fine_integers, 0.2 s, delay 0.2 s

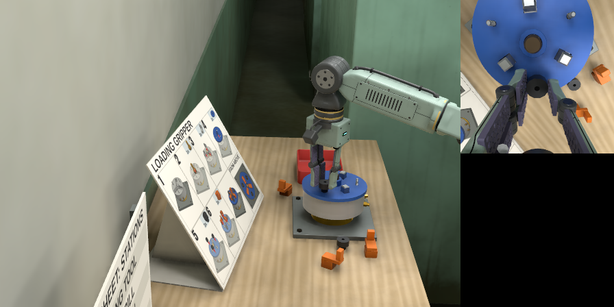R 605 330 991, -1 -1 -100, -95 30 1, 26. Base. Camera 291 1678 1656, 34 -85 -40, -93 -38 0
60526,33024,99136,18504,-25259,4,2594,0,0,0

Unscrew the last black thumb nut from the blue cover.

60526,33024,99217,27780,-14513,-7,1710,-7,22,2
